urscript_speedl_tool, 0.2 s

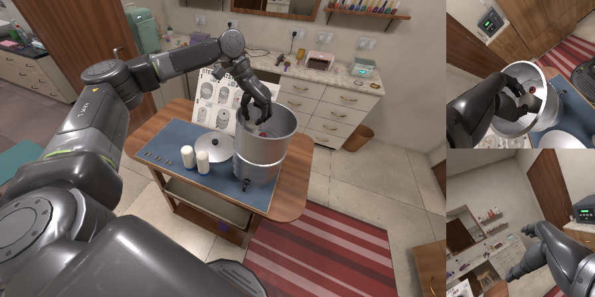R 492 100 -27, -15 30 94, 92 -32 24, 96, tips 15 -12 123, 21 106 124, 4 106 125, -13 107 122, -28 104 102. L 105 357 445, -1 100 0, -90 -1 43, 22, tips 15 -30 123, 23 -67 125, 6 -69 124, -10 -41 60, -22 -40 54. Base. Head 30 48. Camera 1472, 1 75 66, 100 -2 0

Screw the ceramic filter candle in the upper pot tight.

speedl(in_tool([0.002, -0.004, -0.003, 0.00, 0.00, 0.00]), a=5) # right
rq_move(0) # right
set_thumb([0.000, 0.000, 0.000]) # right
set_index([0.000, 0.000, 0.000]) # right
set_middle([0.000, 0.000, 0.000]) # right
set_ring([0.000, 0.000, 0.000]) # right
set_little([0.000, 0.000, 0.000]) # right
speedl(in_tool([0.004, 0.005, 0.001, 0.01, -0.03, -1.79]), a=5) # left
rq_move(175) # left
set_thumb([0.000, 0.000, 0.000]) # left
set_index([0.000, 0.000, 0.000]) # left
set_middle([0.000, 0.000, 0.000]) # left
set_ring([0.000, 0.000, 0.000]) # left
set_little([0.000, 0.000, 0.000]) # left
set_base([0.000, 0.000, 0.00])
set_head([0.00, 0.00])
